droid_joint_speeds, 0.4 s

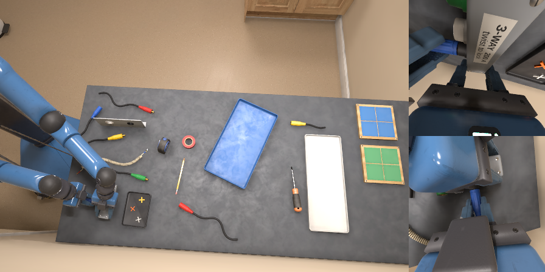R joints -34 36 64 -6 -78 -7, 631 125 38, 37 13 -92, 63 -76 14, 20. L joints 5 38 54 37 -79 -56, 714 138 38, 28 -57 -77, 78 61 -17, 44. Torso joints 631. Base. Camera 1038 442 1297, -23 19 -95, 66 75 -1

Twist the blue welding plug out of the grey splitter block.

[-0.26, -0.05, -0.06, -0.81, 0.12, 0.03, 1.00, 0.00, 0.00, 0.00, 0.00, 0.00, 0.00, 0.64, 0.000, 0.000, 0.000, 0.000]
